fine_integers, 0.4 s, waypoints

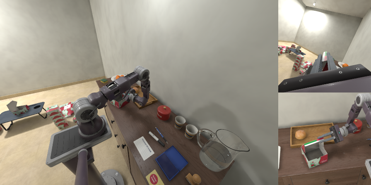R 370 305 187, -36 93 8, 77 26 58, 17. Camera 156 -384 607, 44 72 -54, 85 -52 0
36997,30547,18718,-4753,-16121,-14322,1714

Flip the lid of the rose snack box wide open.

43230,32600,21779,-8500,-13233,-10967,971
